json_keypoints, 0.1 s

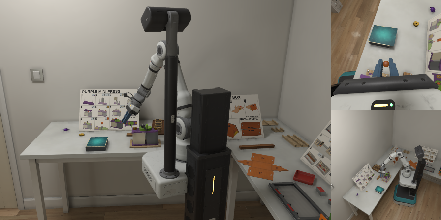R 492 222 141, 1 59 -80, 100 -1 1, 17. Base. Camera -1053 566 711, 88 -36 -30, -37 -93 1
{"arm": {"points": [490.5, 150.6, 237.5, 473.6, 222.1, 140.8, 510.6, 221.7, 141.2]}, "base": [0.0, 0.0, 0.000]}

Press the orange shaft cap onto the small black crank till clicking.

{"arm": {"points": [461.4, 114.5, 257.7, 450.8, 185.2, 160.8, 471.3, 185.3, 160.8]}}
